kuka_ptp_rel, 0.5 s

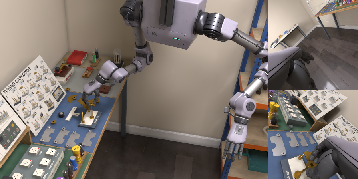R joints -24 -8 124 -31 -67 38, 327 -314 128, 3 -3 -100, 76 -64 5, 19, tips 15 29 124, 22 62 125, 5 62 125, -12 43 56, -28 40 51. L joints -46 62 117 12 -31 51, 328 449 126, 0 0 -100, -100 0 0, 96, tips 15 12 123, 26 -105 124, 5 -106 125, -16 -106 122, -40 -102 103. Torso joints 555. Base. Camera 1492 469 1158, -76 -34 -56, -43 90 4

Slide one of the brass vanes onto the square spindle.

R: PTP_REL {A1 -0.81, A2 1.76, A3 -8.83, A4 -1.34, A5 7.77, A6 6.47}
R: GRIP(4.0)
L: PTP_REL {A1 0.12, A2 -0.11, A3 0.02, A4 0.13, A5 -0.09, A6 -0.22}
